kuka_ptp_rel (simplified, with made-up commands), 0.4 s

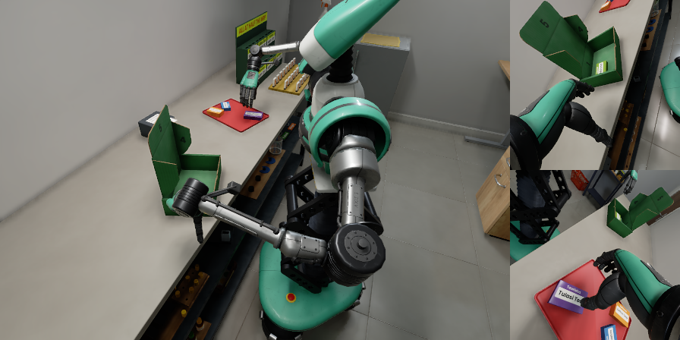R joints 76 109 -83 103 132 -76 -94, 302 -465 958, 3 0 -100, 20 98 0, 74, tips 15 2 125, 21 91 126, 4 92 126, -13 92 122, -27 90 109. L joints 16 76 -6 110 105 -72 -45, 427 315 979, 0 -1 -100, -45 89 -1, 96, tips 15 12 123, 21 -106 124, 4 -106 126, -13 -107 122, -28 -104 102. Torso joints 274. Base. Camera 261 836 1594, 1 -77 -63, -100 -3 3

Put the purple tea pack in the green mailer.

R: PTP_REL {A1 -0.19, A2 -0.56, A3 -0.32, A4 -4.23, A5 0.40, A6 -3.45, A7 -4.82}
R: GRIP(74.1)
L: PTP_REL {A1 -0.06, A2 0.03, A3 0.05, A4 0.02, A5 0.03, A6 0.03, A7 -0.01}
